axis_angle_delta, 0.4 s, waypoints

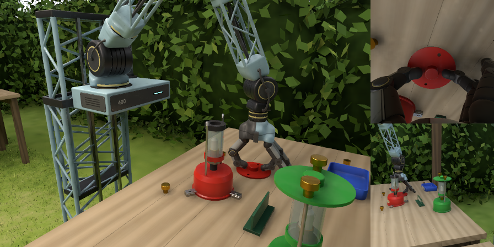R 625 106 8, 1 1 -100, 96 29 1, 42, tips 0 -34 157, 30 116 164, 0 31 160, -30 114 166. Camera 875 -686 426, -53 79 -31, 83 56 0

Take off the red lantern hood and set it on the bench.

position: -0.1 0.0 1.8; rotation: -0.38 0.92 0.02 1.2; gripper: 4.3; thumb: 0.0 -0.1 0.0; index: 0.0 1.0 -0.7; middle: 0.0 0.0 0.1; ring: 0.0 1.1 -1.0
